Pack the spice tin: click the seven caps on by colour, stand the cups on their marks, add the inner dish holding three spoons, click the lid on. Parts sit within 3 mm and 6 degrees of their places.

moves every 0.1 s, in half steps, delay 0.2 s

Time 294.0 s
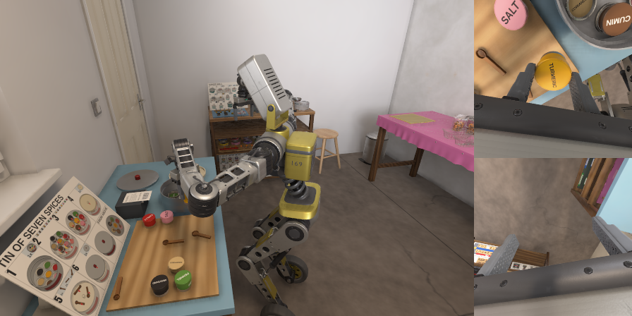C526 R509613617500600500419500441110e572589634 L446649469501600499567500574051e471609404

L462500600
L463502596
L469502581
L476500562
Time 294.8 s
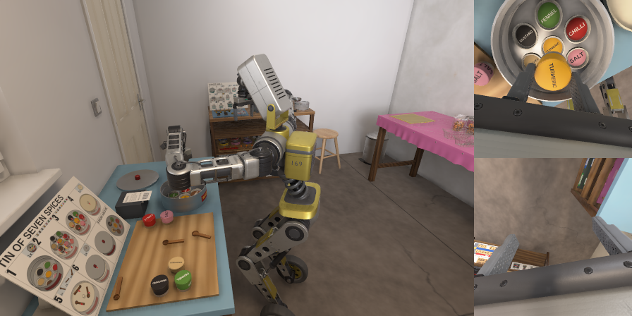C526 R509613617500600500419500441110e572589634 L432648505501600499567500574051e450608437

hold
L499534498
L499570498501500502500
L499588498
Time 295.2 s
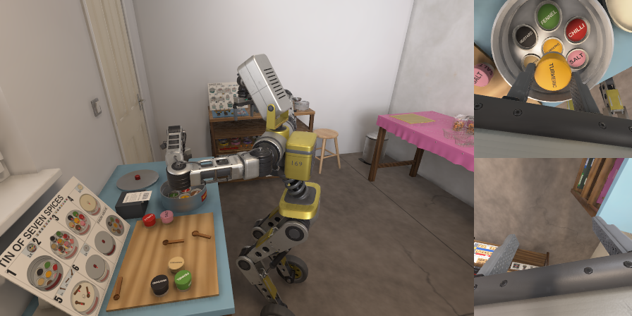C526 R509613617500600500419500441110e572589634 L432649505500600500567500574051e450609437

L500586500
L500564500
L500536500
L500514500
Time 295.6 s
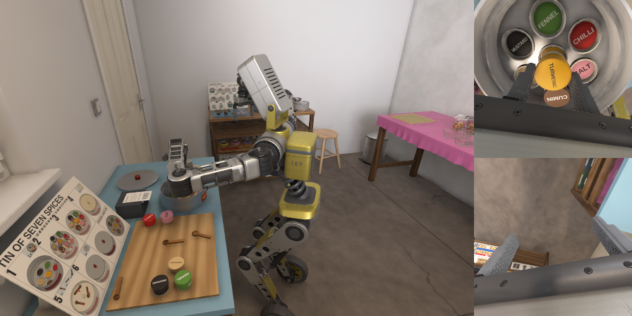C526 R509613617500600500419500441110e572589634 L432668505500600500567500574051e451617435

hold
hold
L500500500500500500510
L500500500500500500507
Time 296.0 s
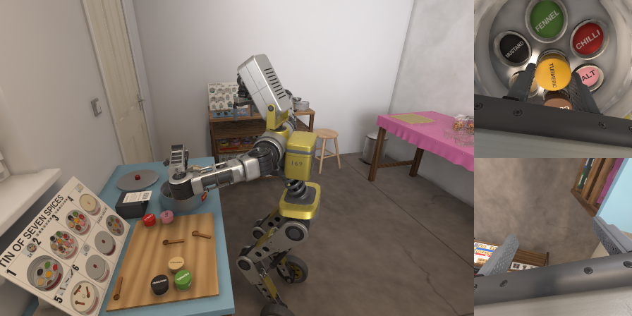C526 R509613617500600500419500441110e572589634 L432670505500600500567500574051e451617435

hold
hold
hold
hold
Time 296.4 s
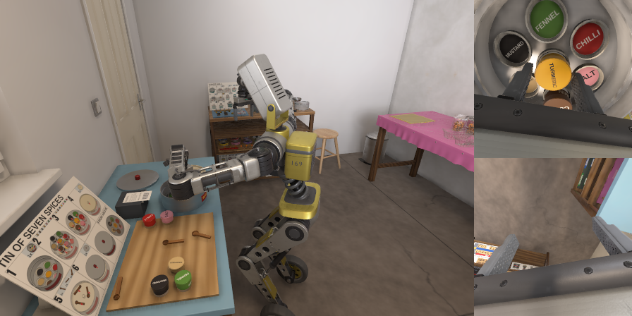C526 R509613617500600500419500441110e572589634 L432670505500600500567500574058e451617435

L500468494
L501438486e501468492
L502430459e512466464
L502440428e525470437
L504458405
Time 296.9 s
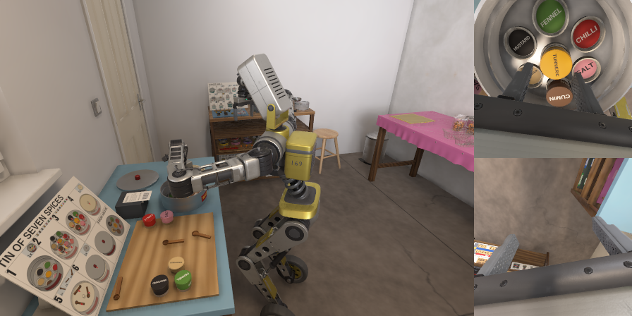C526 R509613617500600500419500441110e572588634 L432662503500600500567500574058e451614434

L506476395
L506488393
L506494393
L505498391
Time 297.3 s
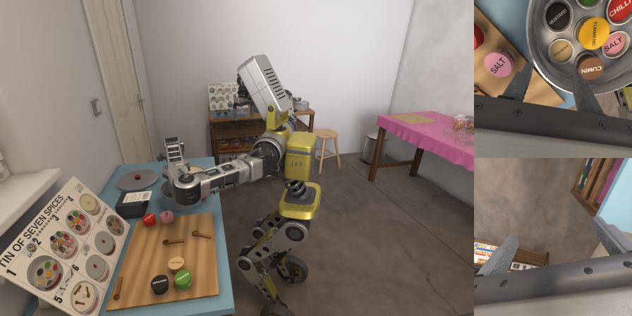C526 R509613617500600500419500441110e572589634 L433654481500600500567500574058e459610418

L505498391499500498508
L505498391
L505500391
L504500392
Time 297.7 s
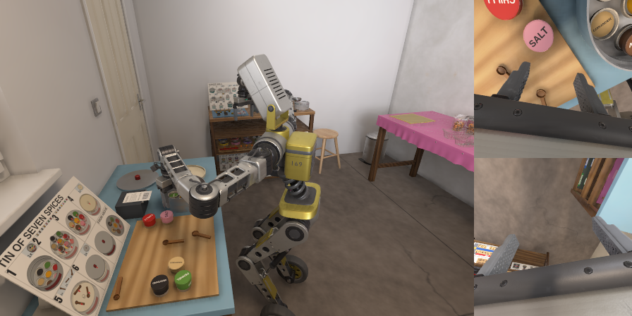C526 R509613617500600500419500441110e572589634 L435653454500600500567500574066e479609398

L504500392
L505500391
L505502391
L505502391
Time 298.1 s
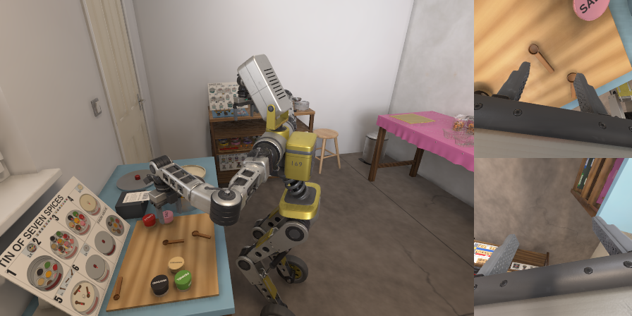C526 R509613617500600500419500441110e572589634 L436653430500600500567500574066e495608390

L505502394
L506502393e541500489
L505502391e533504493
L505502391e525502495
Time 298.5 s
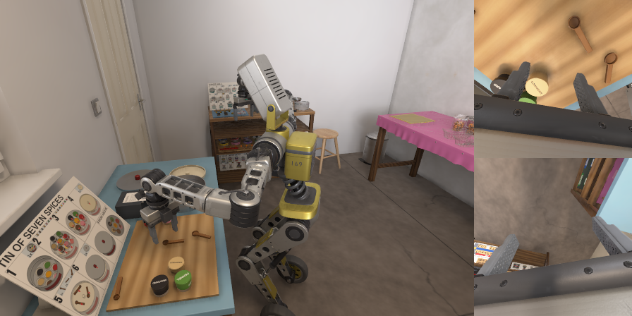C526 R509613617500600500419500441110e572589634 L437653409500600500567499574066e504607387

L505502394e516500497
L503502411
L503502429
L501500460
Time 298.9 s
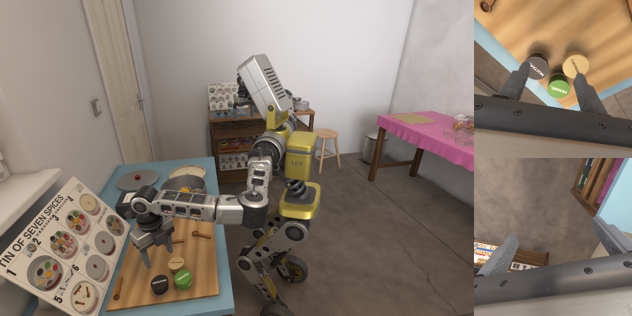C526 R509613617500600500419500441110e572589634 L438654386500600501567499574066e509607386

hold
L498500501
hold
L500504500
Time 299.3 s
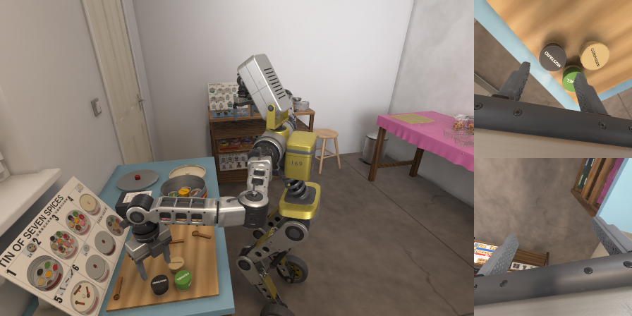C526 R509613617500600500419500441110e572589634 L438654379500600500567500574066e509607386

L500520500
L500540500
L500558500
L500562500
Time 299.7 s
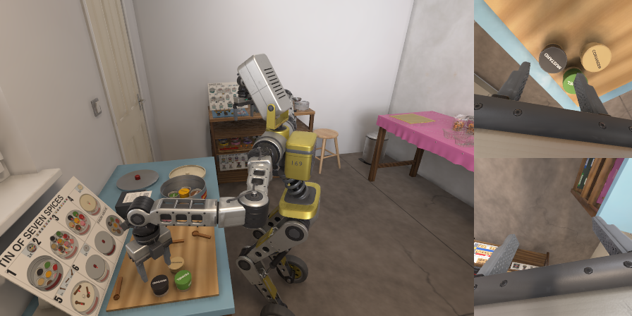C526 R509613617500600500419500441110e572589634 L438657379500600500567500574066e510607386

L498548501
L498526501
L500510500
hold
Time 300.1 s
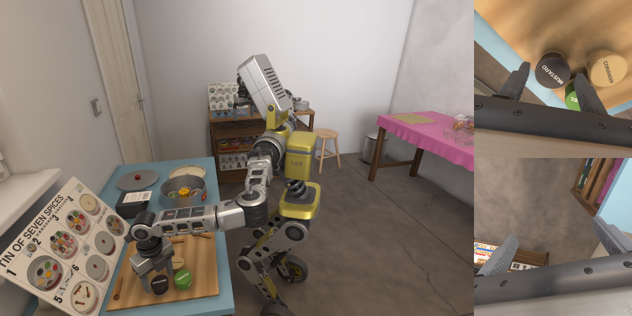C526 R509613617500600500419500441110e572589634 L438668379501600500567500574066e509607386

hold
L500500500500500500469
hold
hold
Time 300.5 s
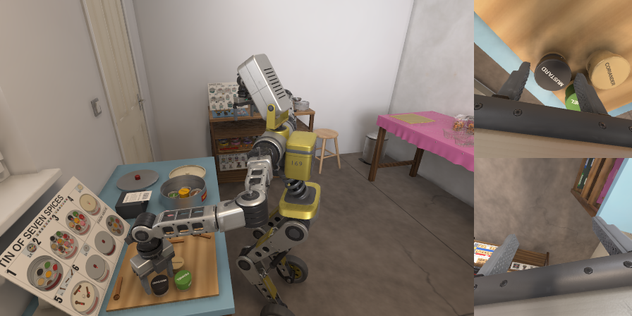C526 R509613617500600500419500441110e572589634 L438669379500600500567500574065e509607386

hold
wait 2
L500470503e504506499
L499440508500502500500
L496426529500508500500
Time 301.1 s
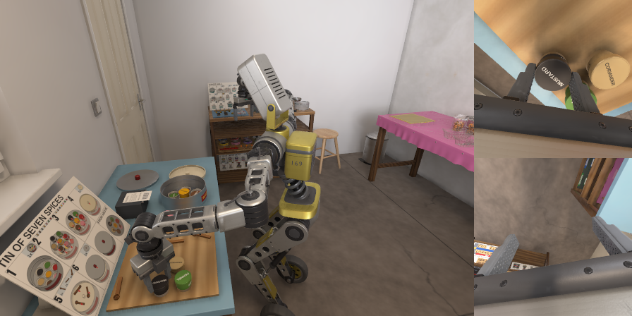C526 R509613617500600500419500441110e572589634 L438668379501600500567500574050e509607386

L491428555500516500500
L486440577500526500500
L485452588500532500500
L483464595500538500500
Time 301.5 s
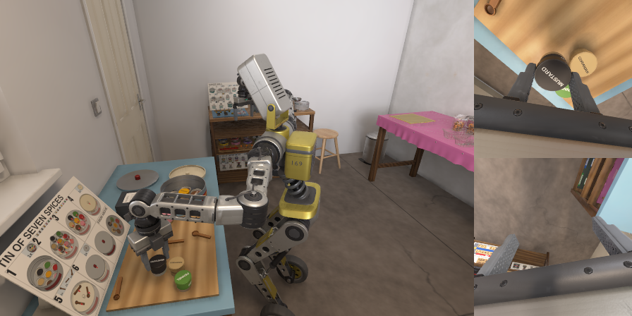C526 R509613617500600500419500441110e572588634 L436651390500600500576500565050e508607387

L484472599502542499500
L484482602502544499500
L484488602500546500500
L483494604500550500500
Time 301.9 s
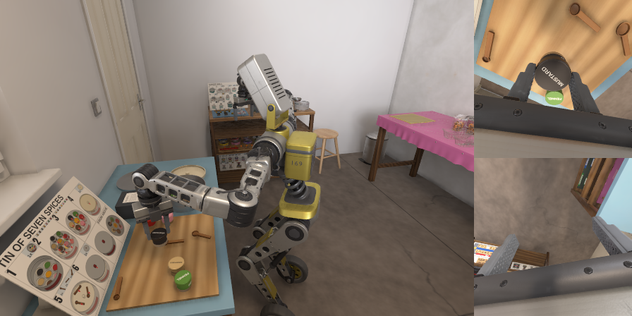C526 R509613617500600500419500441110e572588634 L433645412500600500592500539050e499607389

L483496604502552499500
L483500604502552499500
L483502604500552500500
L483502604501550502500
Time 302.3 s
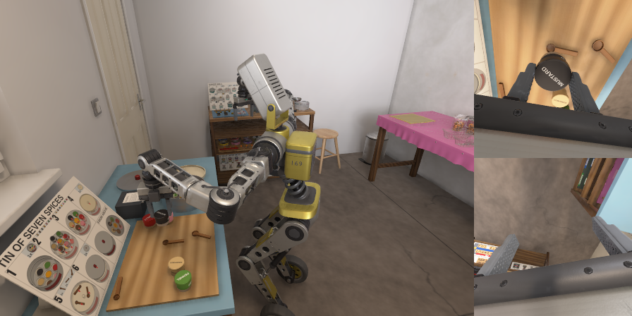C526 R509613617500600500419500441110e572588634 L429644435500600500600500501050e485608394

Re500502500 L484502602501550502500e436498546
L484504602500550500500
L483504604500546500500
L483508604502544499500
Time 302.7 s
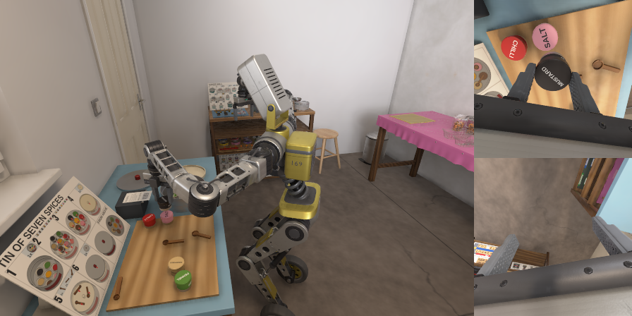C526 R509613617500600500419500441110e572589634 L425645458500600499593500463050e470608405

L481508602503542500500
L484510602501538502500
L484510599500532500500
L486508585500524500500
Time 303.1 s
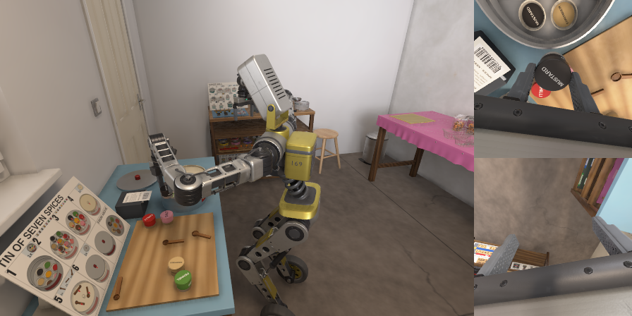C526 R509613617500600500419500441110e572589634 L421647480500600500576500435050e457609420

L489506564501516502500
L496502535501508502500
hold
hold
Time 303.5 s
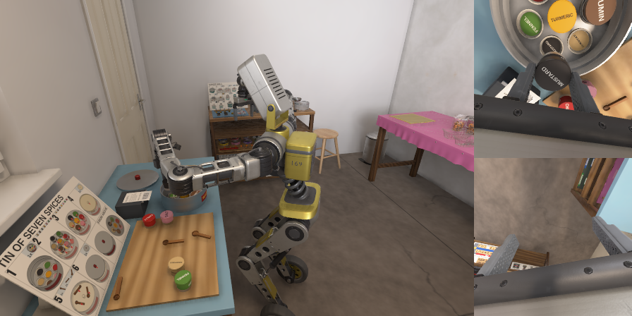C526 R509613617500600500419500441110e572589634 L419648495500600500567500426050e451610432

hold
hold
L500522500
L500546500
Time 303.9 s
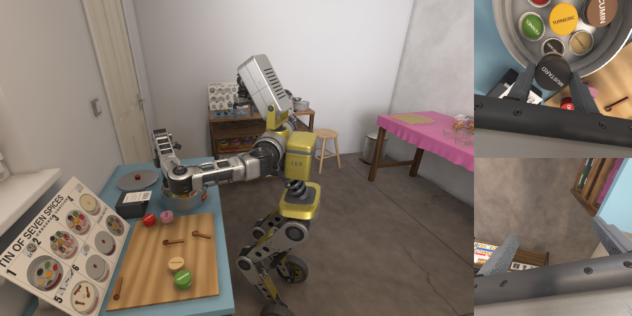C526 R509613617500600500419500441110e572589634 L419648495500600500567500426050e451610432

L499570498499500498500
L499580498
L500568500
L502550499
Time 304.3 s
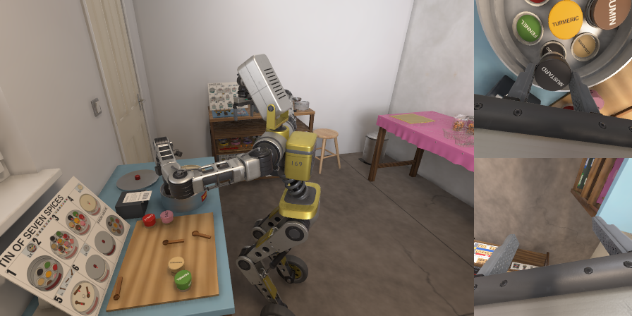C526 R509613617500600500419500441110e572589634 L419660495501600499567499426050e452613432

L500532500
L500520500
L501510502
hold
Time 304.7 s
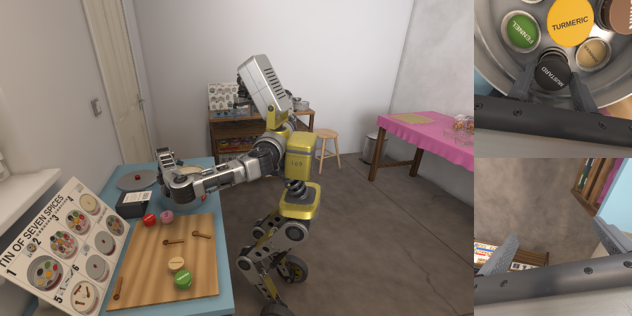C526 R509613617500600500419500441110e572589634 L419670495500600500567499426050e452618431

L500500500
hold
L500500500500500500510
L500500500500500500508
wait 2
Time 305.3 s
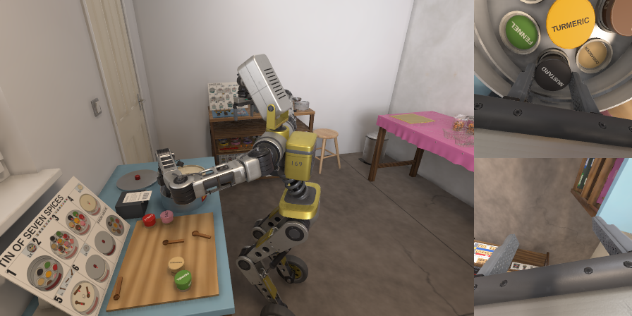C526 R509613617500600500419500441110e572589634 L419671495500600500567499426060e452619431

hold
hold
L500476500
L500448500
L500426494e499466496
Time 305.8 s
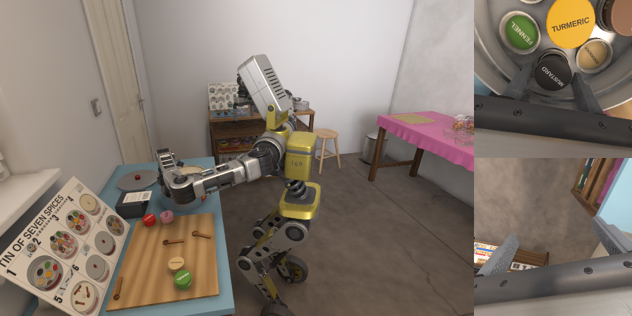C526 R509613617500600500419500441110e572589634 L419670495501600499567499426058e452619431

L501416486e501460492
L503426461500498500500
L507446437500496500508
L507474418500494500500
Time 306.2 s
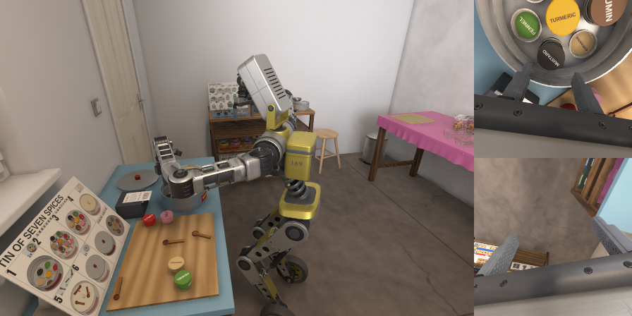C526 R509614617500600500419500441110e572589634 L419652491500600500567500426058e453611428

L509500411500494500500
L509518409499494498500
L508522413
L508522428500496500500
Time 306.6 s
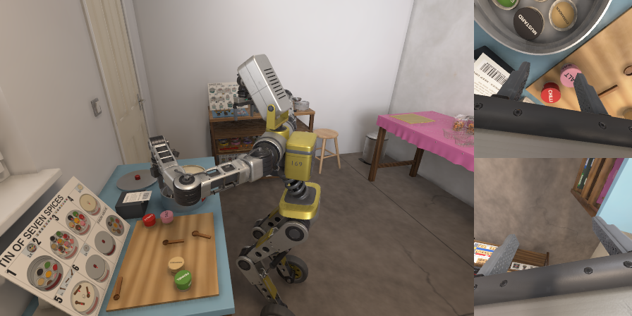C526 R509613617500600500419500441110e572589634 L421650474500600500570500429066e459610417

L506516448
L502508472
hold
hold
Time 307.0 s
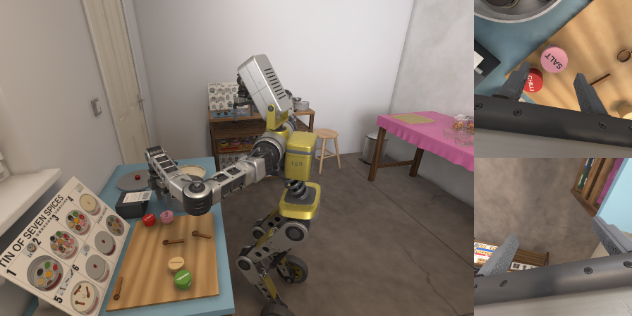C526 R509613617500600500419500441110e572589634 L423654460500600500572500430066e469611406

L500522503
L500544503499500498500
L500558500
L500562500
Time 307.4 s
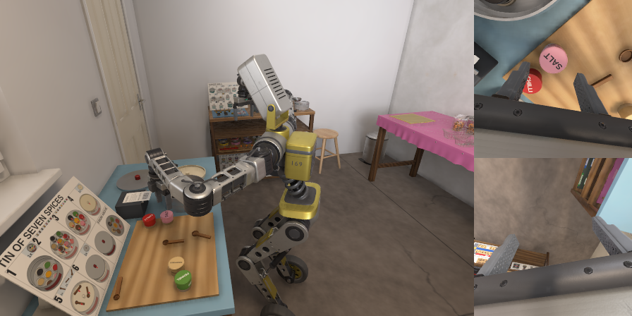C526 R509613617500600500419500441110e572589634 L423657460500600500572500430066e469611406

L502548499
L502528499
L500512500
hold
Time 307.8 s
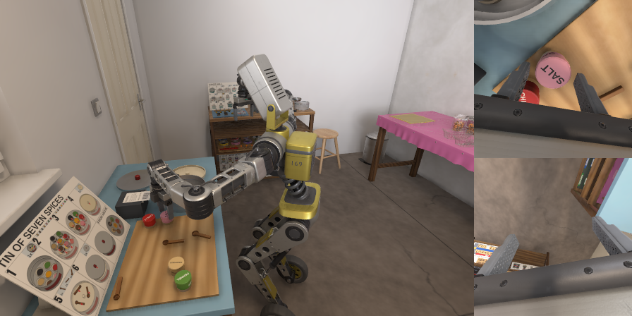C526 R509613617500600500419500441110e572589634 L423668460501600499572499430066e470614406

hold
L500498500500500500468
hold
hold
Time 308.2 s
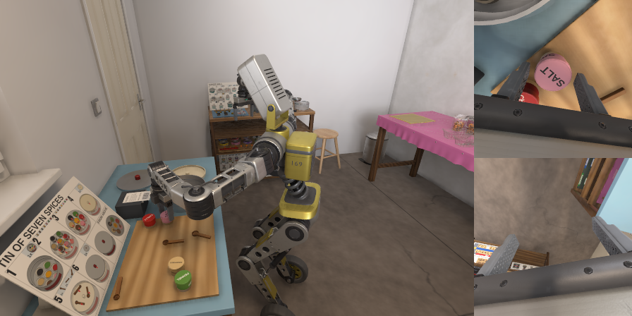C526 R509613617500600500419500441110e572589634 L423669460501600499572499430064e470615406

hold
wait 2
L500470503
L502436506
L509416524
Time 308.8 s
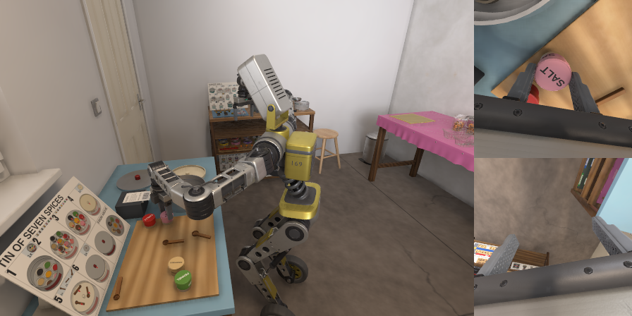C526 R509613617500600500419500441110e572589634 L423667460501600499572499430050e469614406

Re500500500 L517412546e477476522
L527426566
L533444582
L536468593
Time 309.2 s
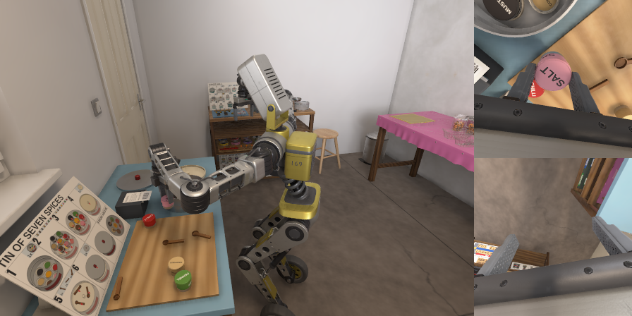C526 R509613617500600500419500441110e572589634 L425650467500600499572499430050e467611408

L540486597
L541498599
L541504601
L541512601
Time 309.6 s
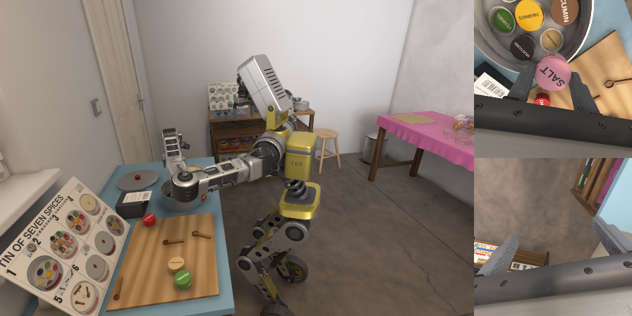C526 R509613617500600500419500441110e572589634 L434644487501600499572499430050e457609420

L540516597e471500577
L533514582e479498568
L524512563e485502554
L513508534e493504529
